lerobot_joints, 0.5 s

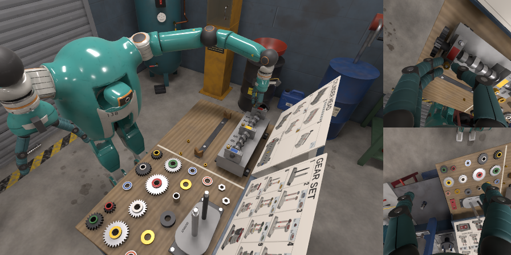R joints 125 85 -84 96 -62 107 131, 418 -319 1205, 0 0 -100, 0 100 0, 126, tips 0 -75 146, 12 74 147, -12 74 147. L joints 93 72 -85 54 -75 86 -49, 559 490 981, 0 -1 -100, 65 -76 1, 14, tips 0 16 145, 12 -15 146, -12 -15 146. Torso joints 471. Base. Camera 901 -342 1629, -49 53 -70, 73 69 1
{"right_j1.pos": 125.3, "right_j2.pos": 85.1, "right_j3.pos": -83.8, "right_j4.pos": 95.8, "right_j5.pos": -62.0, "right_j6.pos": 107.1, "right_j7.pos": 130.6, "right_grip.pos": 100, "right_thumb_x.pos": 0.0, "right_thumb_y.pos": -74.9, "right_thumb_z.pos": 145.6, "right_index_x.pos": 11.5, "right_index_y.pos": 73.6, "right_index_z.pos": 146.7, "right_middle_x.pos": -11.5, "right_middle_y.pos": 73.6, "right_middle_z.pos": 146.7, "left_j1.pos": 93.2, "left_j2.pos": 72.0, "left_j3.pos": -84.8, "left_j4.pos": 53.6, "left_j5.pos": -75.5, "left_j6.pos": 86.4, "left_j7.pos": -48.9, "left_grip.pos": 11, "left_thumb_x.pos": 0.0, "left_thumb_y.pos": 16.2, "left_thumb_z.pos": 145.4, "left_index_x.pos": 11.5, "left_index_y.pos": -14.7, "left_index_z.pos": 146.1, "left_middle_x.pos": -11.5, "left_middle_y.pos": -14.7, "left_middle_z.pos": 146.4, "t1.pos": 471.5, "forward.pos": 0.0, "left.pos": 0.0, "turn_left.pos": 0.0}

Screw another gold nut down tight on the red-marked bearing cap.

{"right_j1.pos": 125.2, "right_j2.pos": 85.1, "right_j3.pos": -83.8, "right_j4.pos": 95.8, "right_j5.pos": -62.1, "right_j6.pos": 107.0, "right_j7.pos": 130.5, "right_grip.pos": 100, "right_thumb_x.pos": 0.0, "right_thumb_y.pos": -74.9, "right_thumb_z.pos": 145.6, "right_index_x.pos": 11.5, "right_index_y.pos": 73.6, "right_index_z.pos": 146.8, "right_middle_x.pos": -11.5, "right_middle_y.pos": 73.6, "right_middle_z.pos": 146.8, "left_j1.pos": 94.2, "left_j2.pos": 71.7, "left_j3.pos": -87.3, "left_j4.pos": 52.6, "left_j5.pos": -73.8, "left_j6.pos": 85.8, "left_j7.pos": 15.4, "left_grip.pos": 13, "left_thumb_x.pos": 0.0, "left_thumb_y.pos": 16.3, "left_thumb_z.pos": 145.4, "left_index_x.pos": 11.5, "left_index_y.pos": -16.2, "left_index_z.pos": 146.1, "left_middle_x.pos": -11.5, "left_middle_y.pos": -15.4, "left_middle_z.pos": 146.4, "t1.pos": 471.9, "forward.pos": -0.1, "left.pos": 0.2, "turn_left.pos": 0.0}
